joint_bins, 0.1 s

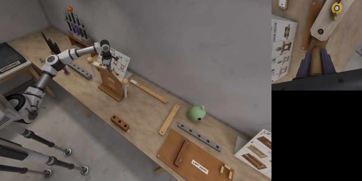R joints -28 104 86 64 79 99 22, 866 -59 311, 2 0 -100, -87 -50 -1, 22. Torso joints 676. Base. Camera 337 -689 1050, 51 33 -79, 59 -81 5

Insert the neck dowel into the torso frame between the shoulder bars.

128 127 129 129 129 127 128 1 128 128 128 128
